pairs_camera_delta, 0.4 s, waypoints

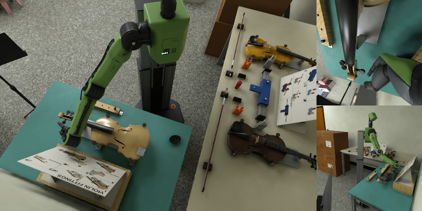R -582 119 1225, -75 -55 36, 1 53 84, 9, tips 15 29 125, 16 62 125, 7 44 74, -10 41 65. Base. Camera 1289, 3 -45 -89

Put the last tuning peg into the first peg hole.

position x=-1 y=+2 z=-1 rotation rx=-0.1 ry=+0.0 rz=-0.4 grip=+2 thumb thumb_x=+0 thumb_y=+0 thumb_z=+0 index index_x=-1 index_y=+4 index_z=+0 middle middle_x=+0 middle_y=+0 middle_z=+0 ring ring_x=+0 ring_y=+0 ring_z=+0 | base forward=+0 left=+0 turn_left=+0.0
